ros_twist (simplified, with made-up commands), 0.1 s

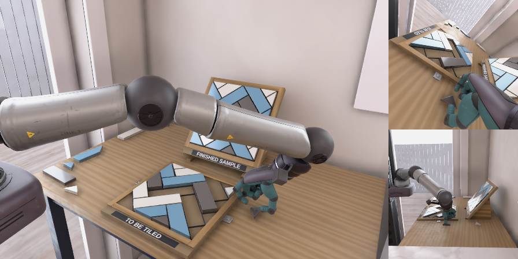R 431 -465 16, 0 0 -100, 23 97 0, 21, tips 17 22 107, 17 72 108, 6 44 74, -10 40 66, -22 39 59. Base. Camera -192 -581 501, 84 38 -40, 41 -91 0

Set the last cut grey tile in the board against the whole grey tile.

twist: {linear: {x: 0.000, y: -0.001, z: -0.020}, angular: {x: 0.00, y: 0.00, z: 0.00}}
gripper: {position: 0.021}
thumb: {thumb_x: 0.000, thumb_y: 0.000, thumb_z: 0.000}
index: {index_x: 0.000, index_y: 0.000, index_z: 0.000}
middle: {middle_x: 0.000, middle_y: 0.000, middle_z: 0.000}
ring: {ring_x: 0.000, ring_y: 0.000, ring_z: 0.000}
little: {little_x: 0.000, little_y: 0.000, little_z: 0.000}
cmd_vel: {linear: {x: 0.000, y: 0.000}, angular: {z: 0.00}}
